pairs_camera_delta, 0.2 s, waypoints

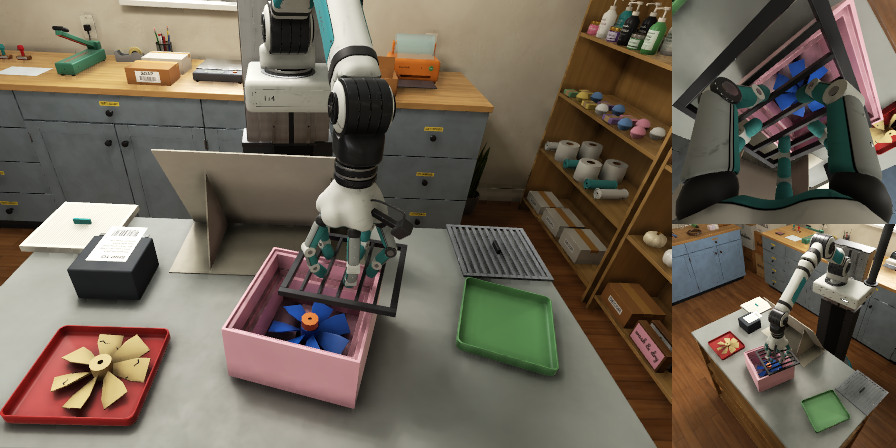R 16 64 664, -6 85 52, -97 -18 17, 65, tips 0 -40 147, 35 -12 146, 24 33 147, -24 33 146, -36 -12 145. Base. Camera 599, 5 -83 -56

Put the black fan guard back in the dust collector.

position x=-44 y=+16 z=-1 rotation rx=-0.2 ry=+0.4 rz=+0.6 grip=-15 thumb thumb_x=+0 thumb_y=+5 thumb_z=-2 index index_x=+0 index_y=+3 index_z=+0 middle middle_x=-3 middle_y=-7 middle_z=-2 ring ring_x=+3 ring_y=-6 ring_z=-2 little little_x=+0 little_y=+3 little_z=+0 | base forward=+0 left=+0 turn_left=+0.0
